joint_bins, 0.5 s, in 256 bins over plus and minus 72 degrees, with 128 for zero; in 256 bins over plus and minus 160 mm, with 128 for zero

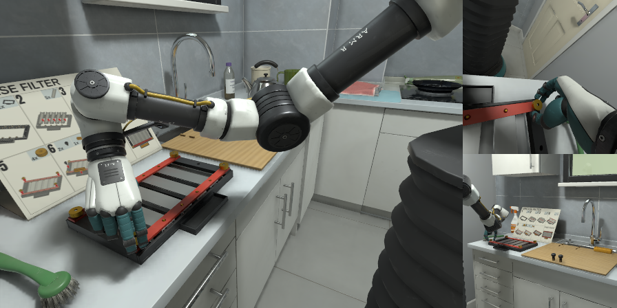R joints 33 29 74 64 -109 -87, 478 -343 47, 1 0 -100, -3 100 0, 27, tips 15 26 124, 24 68 126, 6 68 125, -10 40 66, -22 39 59. Torso joints 356. Base. Camera 457 43 359, -35 -83 -43, -92 40 -2

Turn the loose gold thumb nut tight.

123 131 135 132 137 141 46 129 131 128 128 123 127 128 124 128 128 128 128 128 128 128 128 128 128 128
